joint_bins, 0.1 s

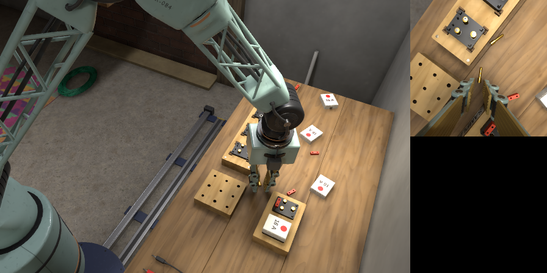R joints 52 36 108 4 36 -86, 490 -570 28, 3 2 -100, 51 -86 0, 22. Torso joints 50. Base. Camera -80 -690 886, 58 32 -75, 48 -88 0

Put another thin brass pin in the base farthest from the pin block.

128 128 128 128 128 128 32 128 128 128 128
